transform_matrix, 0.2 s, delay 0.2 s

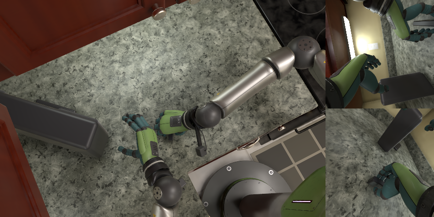R 509 158 951, 0 1 -100, 69 72 0, 30, tips 15 24 124, 21 69 125, 4 69 125, -12 70 122, -28 72 109. L 569 280 1124, 77 37 -52, -50 85 -14, 70, tips 15 -5 125, 21 -89 125, 4 -89 125, -12 -90 122, -28 -92 108. Camera 363 323 2127, 19 -17 -97, -68 -74 0
right matrix: -0.724 0.690 -0.005 0.509 0.690 0.724 0.006 0.158 0.008 0.002 -1.000 0.951; gripper: 0.030; thumb: 0.015 0.024 0.124; index: 0.021 0.069 0.125; middle: 0.004 0.069 0.125; ring: -0.012 0.070 0.122; little: -0.028 0.072 0.109
left matrix: -0.389 -0.503 0.772 0.569 -0.372 0.852 0.368 0.280 -0.843 -0.144 -0.519 1.124; gripper: 0.070; thumb: 0.015 -0.005 0.125; index: 0.021 -0.089 0.125; middle: 0.004 -0.089 0.125; ring: -0.012 -0.090 0.122; little: -0.028 -0.092 0.108

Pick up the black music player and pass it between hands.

right matrix: -0.724 0.690 -0.005 0.509 0.690 0.724 0.006 0.158 0.008 0.001 -1.000 0.951; gripper: 0.017; thumb: 0.015 0.031 0.124; index: 0.021 0.062 0.125; middle: 0.004 0.060 0.125; ring: -0.012 0.059 0.122; little: -0.028 0.062 0.110
left gripper: 0.069; thumb: 0.015 -0.004 0.125; index: 0.021 -0.089 0.126; little: -0.027 -0.092 0.108
